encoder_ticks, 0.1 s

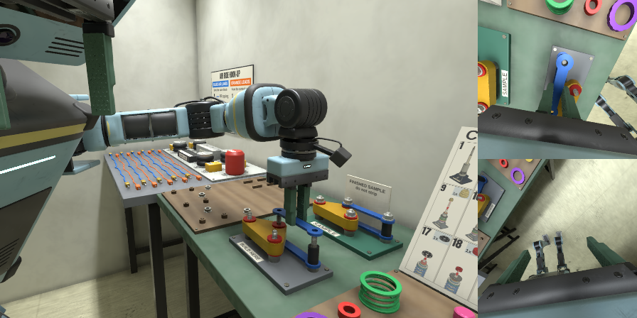R joints 161 39 -83 106 -52 109 -104, 398 -169 311, 0 0 -100, 0 -100 0, 110. L joints 128 24 -85 74 91 -97 -6, 618 146 86, 0 0 -100, -83 -56 0, 17. Torso joints 286. Base. Camera 558 -380 317, -9 97 -22, 100 9 -1
3884,2491,1106,3252,1454,3289,860,110,3506,2321,1084,2887,3087,941,1983,17,286,0,0,2048

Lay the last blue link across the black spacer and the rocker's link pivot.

3884,2491,1106,3252,1454,3289,860,110,3502,2323,1083,2890,3084,944,1984,0,286,0,0,2048
